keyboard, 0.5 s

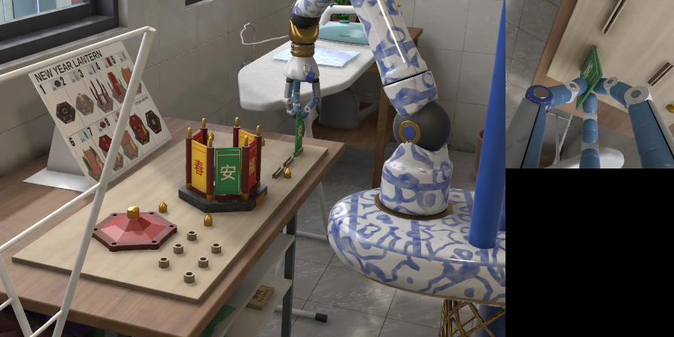R 134 547 1818, -1 100 0, -94 0 35, 8, tips 0 -12 147, 10 6 147, -11 6 146. Base. Camera 671, 1 36 93, 100 -3 0

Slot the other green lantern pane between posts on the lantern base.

> d1 f1 s1 x8 thumb 0 7 -3 index -7 -5 -4 middle 8 -4 -4
